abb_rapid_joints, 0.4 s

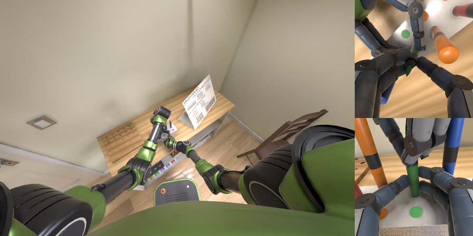R joints -19 3 53 113 -54 -37, 542 48 66, 88 46 -11, 46 -89 0, 8, tips 0 -13 144, 12 12 146, -12 12 146. L joints -25 18 78 -34 -97 -90, 549 54 110, -4 -10 -99, 36 93 -11, 6, tips 0 11 145, 12 -13 146, -12 -10 146. Torso joints 747. Base. Camera 103 -11 939, 53 -8 -84, -15 -99 0
T_ROB_R: MoveAbsJ [-19.2,2.6,52.6,112.6,-54.1,-36.6], vmax, fine, tool0;
T_ROB_R: g_MoveTo 7.5;
T_ROB_R: Set_thumb [0.0,-12.9,144.5];
T_ROB_R: Set_index [11.5,11.7,146.1];
T_ROB_R: Set_middle [-11.5,11.7,146.1];
T_ROB_L: MoveAbsJ [-24.9,18.0,77.8,-33.8,-96.6,-90.0], vmax, fine, tool0;
T_ROB_L: g_MoveTo 5.6;
T_ROB_L: Set_thumb [0.0,11.2,144.8];
T_ROB_L: Set_index [11.5,-12.5,146.2];
T_ROB_L: Set_middle [-11.5,-10.4,145.6];
Set_torso [747.1];
Set_base [0.0,0.0,0.0];

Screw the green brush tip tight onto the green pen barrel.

T_ROB_R: MoveAbsJ [-19.3,2.5,52.7,112.6,-54.0,-36.5], vmax, fine, tool0;
T_ROB_R: g_MoveTo 0.0;
T_ROB_R: Set_thumb [0.0,9.2,133.4];
T_ROB_R: Set_index [11.5,-9.2,136.2];
T_ROB_R: Set_middle [-11.5,-9.7,135.4];
T_ROB_L: MoveAbsJ [-24.9,16.3,80.0,-32.9,-89.2,-102.5], vmax, fine, tool0;
T_ROB_L: g_MoveTo 0.0;
T_ROB_L: Set_thumb [0.0,4.5,142.5];
T_ROB_L: Set_index [11.5,-5.7,144.1];
T_ROB_L: Set_middle [-11.5,-5.7,144.5];
Set_base [-0.1,-0.2,0.0];
